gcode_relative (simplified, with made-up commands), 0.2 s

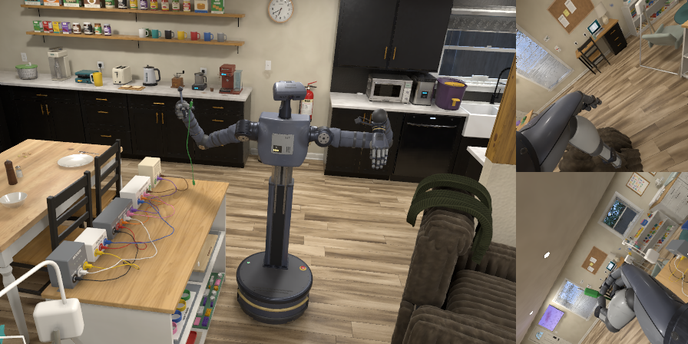R 275 -476 631, 52 84 15, 85 -53 2, 0, tips 17 36 107, 19 53 108, 7 44 67, -10 42 59, -22 40 54. L 407 452 473, 0 0 -100, -100 0 0, 96, tips 15 12 123, 21 -106 124, 4 -106 125, -13 -107 122, -28 -104 102. Base. Camera 2211 89 1198, -90 -10 -42, -12 99 4

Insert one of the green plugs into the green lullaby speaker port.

M100 (base) -11.6 0.0 0.0
